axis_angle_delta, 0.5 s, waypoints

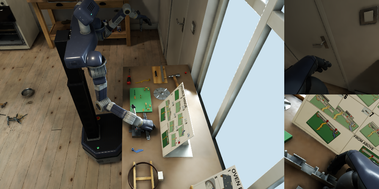R 364 -423 873, 1 14 -99, 100 -3 0, 35, tips 15 22 124, 23 71 125, 6 72 125, -10 40 66, -21 39 60. L 487 420 1173, 28 -21 -93, -82 -56 -12, 96, tips 15 12 123, 21 -106 124, 4 -106 125, -13 -107 122, -28 -104 102. Base. Camera 218 -1193 2077, 10 67 -74, 99 -14 0

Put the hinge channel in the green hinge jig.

right position: 0.0 0.0 -0.6; rotation: -0.93 0.16 -0.34 0.3; gripper: 2.6; thumb: 0.0 0.4 0.0; index: 0.0 -0.5 0.0; middle: 0.0 -0.4 0.0; ring: 0.0 0.0 0.0; little: 0.0 0.0 0.0
left position: 0.0 0.0 0.0; rotation: 0.39 -0.92 -0.06 0.1
base: 0.0 0.0 0.0
